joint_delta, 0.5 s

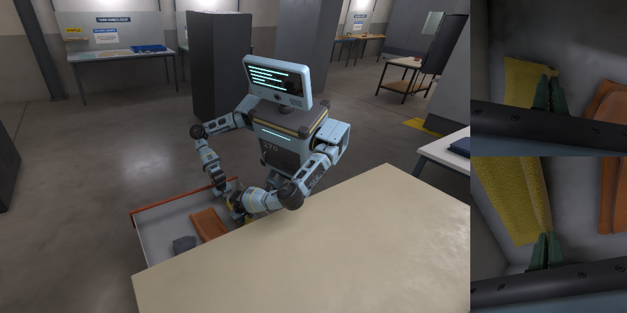R joints 83 49 -111 112 64 -60 -1, 298 -228 673, -19 5 -98, 93 -31 -19, 4. L joints 88 1 -114 76 80 -68 154, 359 -25 671, -19 6 -98, 93 -30 -20, 4. Torso joints 439. Base. Camera 1133 576 1756, -63 -55 -54, -67 75 2

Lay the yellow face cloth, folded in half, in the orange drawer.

R484488498475458514515496 L491488483471477532500496 B500500500
